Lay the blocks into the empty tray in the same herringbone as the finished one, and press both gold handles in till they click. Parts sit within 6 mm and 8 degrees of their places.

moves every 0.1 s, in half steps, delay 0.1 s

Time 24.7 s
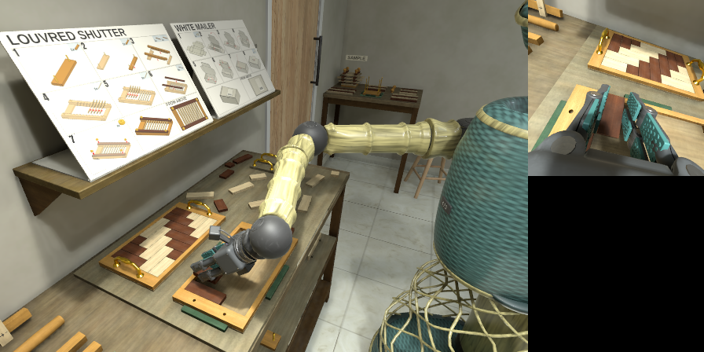C528 R467638393433567533544500590032e539591489

R500500500
hold
hold
R499500501
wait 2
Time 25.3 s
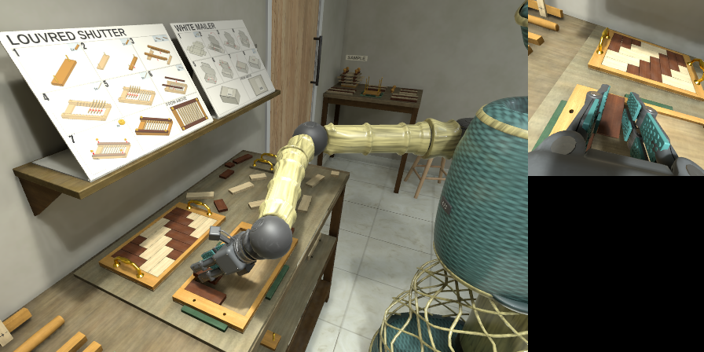C528 R467638393433567532544500590032e539592489

hold
R503506500
R503514500
R500514500
R500508500
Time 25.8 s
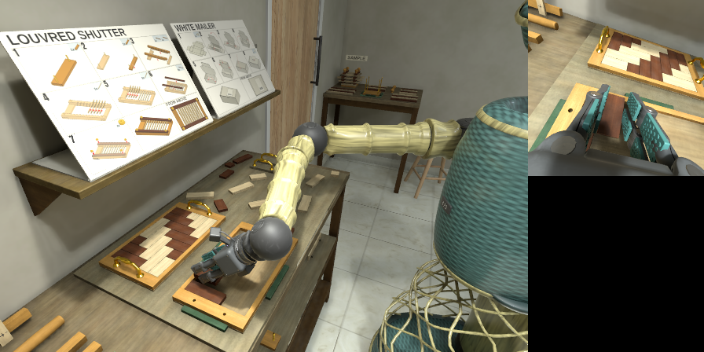C528 R467640393433567532544501590032e539593490

R497506497
R494506497
R496504496
hold
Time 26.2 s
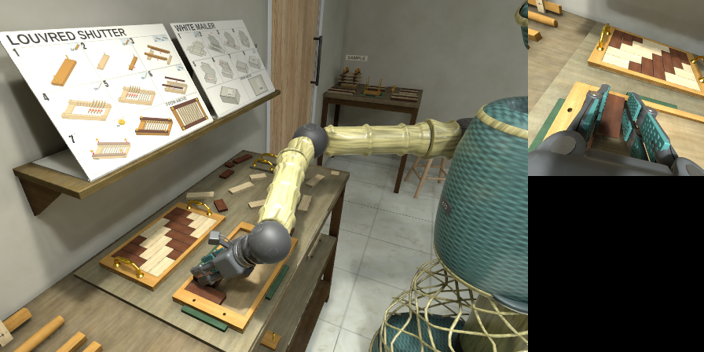C528 R466641392433567532544500590032e539593489

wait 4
R500500500
hold
hold
R500500500500500500510
R500500500500500500508
